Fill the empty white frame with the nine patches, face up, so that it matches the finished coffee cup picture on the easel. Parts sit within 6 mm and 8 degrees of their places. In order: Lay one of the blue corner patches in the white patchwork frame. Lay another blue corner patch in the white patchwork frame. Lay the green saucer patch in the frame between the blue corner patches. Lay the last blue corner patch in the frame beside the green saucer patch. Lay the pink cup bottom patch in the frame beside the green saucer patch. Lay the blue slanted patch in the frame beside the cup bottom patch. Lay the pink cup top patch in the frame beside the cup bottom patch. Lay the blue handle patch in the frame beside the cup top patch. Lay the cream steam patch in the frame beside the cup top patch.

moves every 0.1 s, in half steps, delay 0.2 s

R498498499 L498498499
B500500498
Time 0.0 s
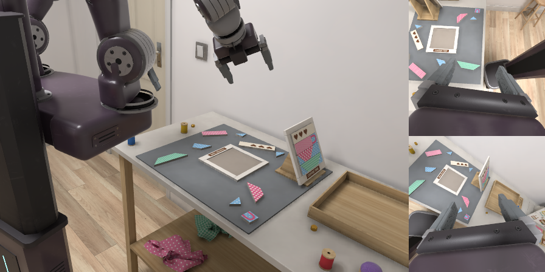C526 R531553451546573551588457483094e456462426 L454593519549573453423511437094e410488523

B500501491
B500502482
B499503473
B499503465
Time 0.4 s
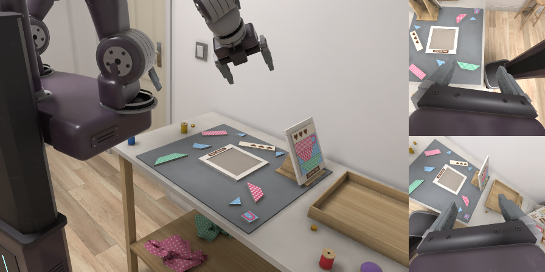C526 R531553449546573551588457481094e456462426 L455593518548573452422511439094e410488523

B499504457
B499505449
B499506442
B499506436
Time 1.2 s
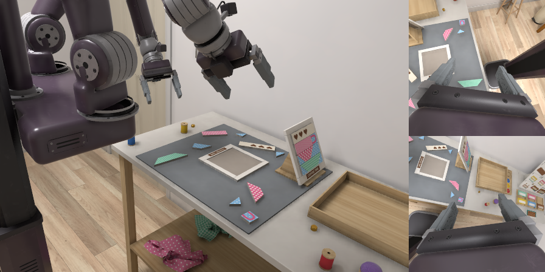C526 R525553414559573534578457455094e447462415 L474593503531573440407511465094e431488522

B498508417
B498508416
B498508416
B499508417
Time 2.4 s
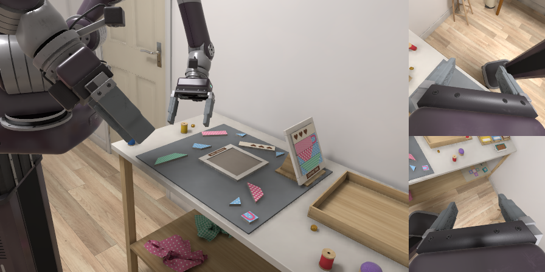C526 R476553352568573489532457416094e417462403 L493593454486573434406511532094e472488495

B499503466
B499502474
B500502483
B500501492
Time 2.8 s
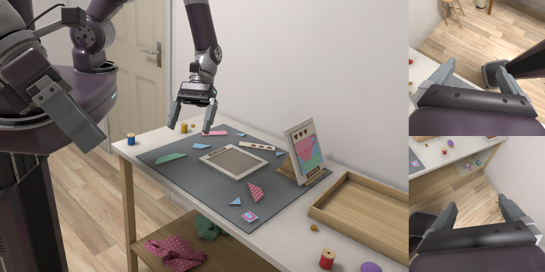C526 R464553346566573481522457413094e411462403 L493593444478573436410511543094e477488487

hold
hold
hold
L515508502502492501476
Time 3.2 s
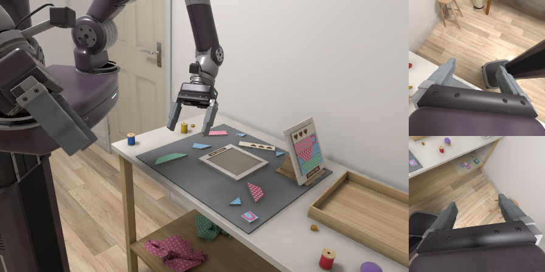C526 R462553345565573479520457412094e409462403 L493593443477573436411511545094e478488485

L537520505504484500460
L558532506508478503460
L569538506510472504484
L574540507510470504500
L575540510511470502500
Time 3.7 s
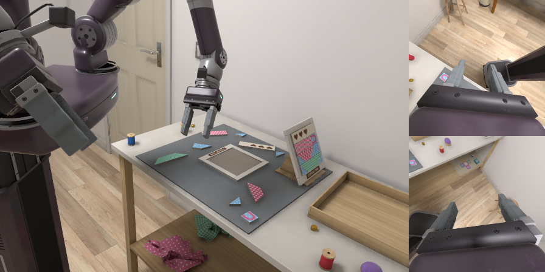C526 R462553345566573479520457412094e409462403 L500597443482575436407509536052e482491486

L575540510511470502500
L573540509512468503500
L568538508512470503500
L562532507511474502500
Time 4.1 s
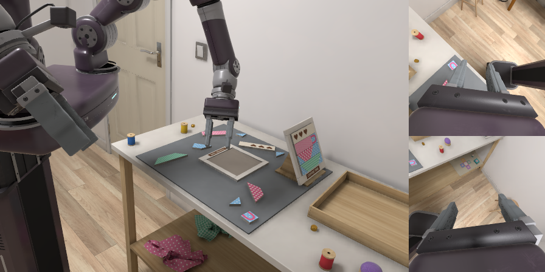C526 R462553345565573479520457412094e409462403 L516606445493579439401504516045e488499486

L549526505508480503500
L533518504506486502500
L517508504503492499500
hold
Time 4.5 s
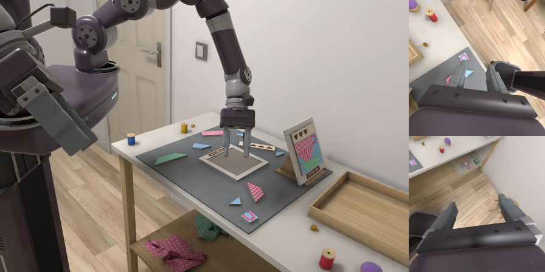C526 R462553345565573479520457412094e409462403 L529613446501583444400500498045e492506485

hold
hold
hold
hold
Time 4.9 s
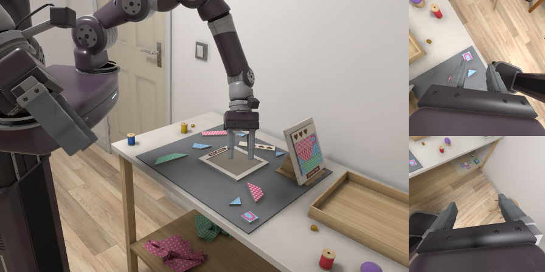C526 R462553345565573479520457412094e409462403 L531614446503584445400500494045e493508484

L497498501
hold
L496496502
hold
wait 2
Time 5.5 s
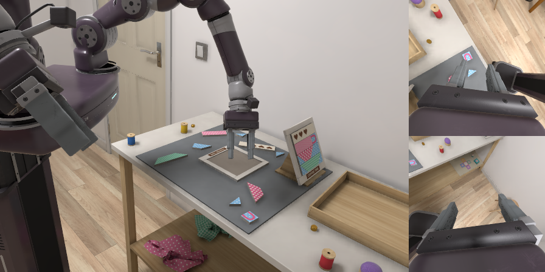C526 R462553345565573479520457412094e409462403 L531614447503584445400500494045e493507484

R497502501 L497502501
R497512501e500512500 L497512501e501512498
R497524501e499528502 L497526501e500526500
R499538502e500540500 L497538501e500540500
R499548502e502544494 L500546500e501546498
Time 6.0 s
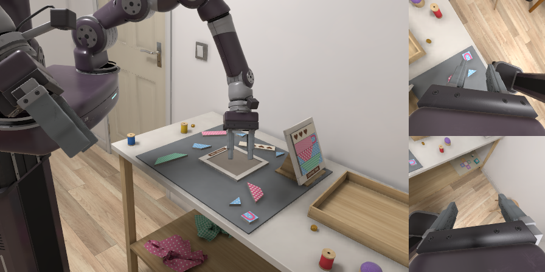C526 R462554344565573479520457412094e409463403 L531615447503584445400500494045e493508484

R496552502e503544492 L499550502e503550499
R496546502e502544497 L499546502e501546498
R497540501e500542500 L497540501e500542500
R497538501e499542502 L497538501e498540499
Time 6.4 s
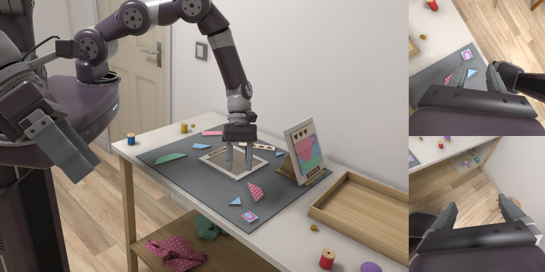C526 R462564345565573479520457412094e410472402 L531625446503584446400500494045e493518484

R497538501e499542502 L497538501e498540499
R497542501e500542500 L499540502e500542500
R499540502e500542500 L499540502e500542500
R499540502e500542500 L499542502e500542500
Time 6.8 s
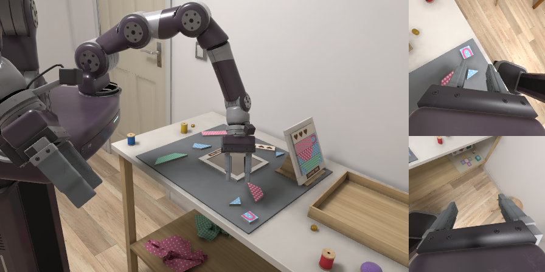C526 R462573345565573479520457412094e410481402 L531634446503584445400500494045e493527484

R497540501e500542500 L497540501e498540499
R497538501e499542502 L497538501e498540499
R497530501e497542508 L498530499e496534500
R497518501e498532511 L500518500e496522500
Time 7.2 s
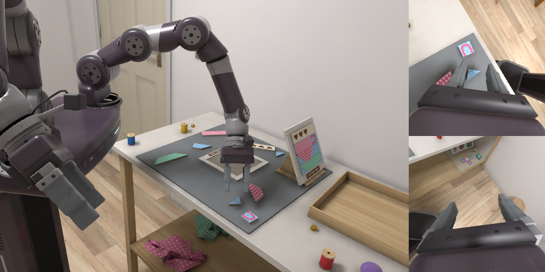C526 R462582345565573479520457412094e410490402 L531644447503584446400500494045e493536484

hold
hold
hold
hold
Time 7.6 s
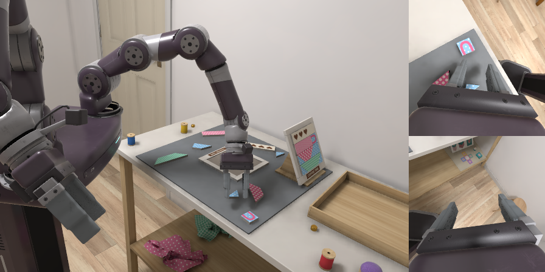C526 R462587344565573479520457412094e409497403 L531648446503584445400500494045e493541484

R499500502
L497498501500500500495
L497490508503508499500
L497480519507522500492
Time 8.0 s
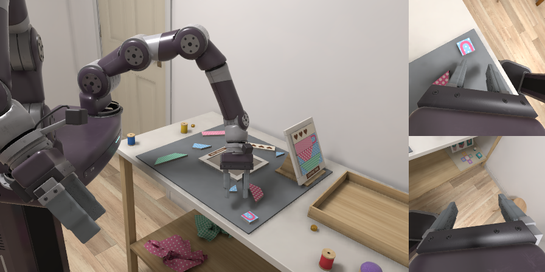C526 R462587344565573479520457412094e409496403 L531648446503584445400500494045e493541484

L497476531512538500500
L496482540515548498500
L497492546517554496500
L496502547517556496500
